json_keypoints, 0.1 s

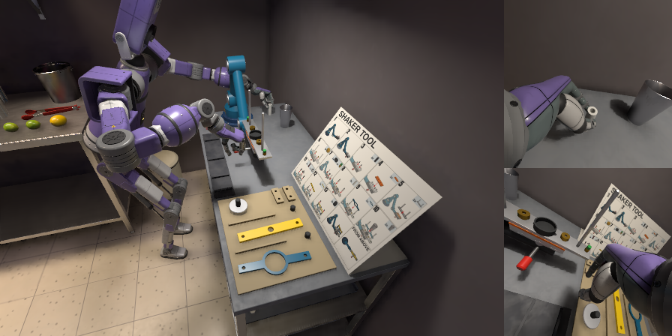R 480 -239 188, 0 0 -100, 100 8 0, 16, tips 15 25 124, 15 68 126, 6 43 74, -10 40 66. L 652 404 56, 35 -61 -71, -87 -50 0, 7, tips 15 -30 124, 16 -59 126, 6 -44 67, -10 -41 59. Base. Camera 557 -1034 796, -1 76 -65, 100 1 -1
{"right": {"points": [480.1, -238.5, 307.9, 461.9, -240.5, 187.9, 497.6, -237.6, 187.8], "thumb": [15.3, 24.9, 124.4], "index": [15.0, 68.3, 125.7], "middle": [6.2, 43.3, 74.3], "ring": [-9.9, 40.0, 66.2]}, "left": {"points": [609.1, 477.1, 141.4, 640.0, 397.0, 56.5, 663.0, 410.3, 56.5], "thumb": [14.6, -29.9, 124.1], "index": [15.7, -58.9, 125.5], "middle": [6.3, -43.8, 67.1], "ring": [-9.8, -40.5, 58.6]}, "base": [0.0, 0.0, 0.000]}

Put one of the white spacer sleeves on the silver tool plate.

{"right": {"points": [480.1, -238.5, 307.9, 461.8, -240.5, 187.9, 497.7, -237.6, 187.8], "thumb": [14.9, 25.0, 124.4], "index": [14.9, 68.0, 125.7], "middle": [6.3, 43.5, 74.2], "ring": [-9.9, 40.2, 65.8]}, "left": {"points": [608.1, 476.1, 165.4, 641.9, 397.7, 80.5, 659.2, 407.6, 80.5], "thumb": [16.6, -41.6, 121.2], "index": [17.3, -47.8, 121.6], "middle": [6.2, -43.8, 64.9], "ring": [-9.8, -41.5, 56.5]}}
